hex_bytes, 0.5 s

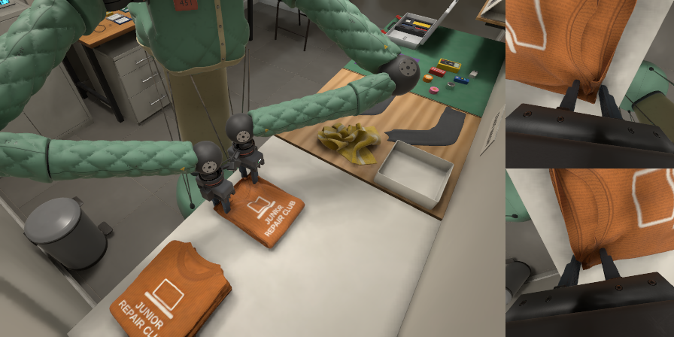R -98 768 490, 12 99 -9, 78 -15 -60, 36. L -11 769 604, 12 99 -9, -79 15 60, 36. Base. Camera 1586, 0 77 64, 100 0 0

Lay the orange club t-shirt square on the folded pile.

80785580E72C7FC7FACDA7FF7AD8098DF8127FCD01800800800
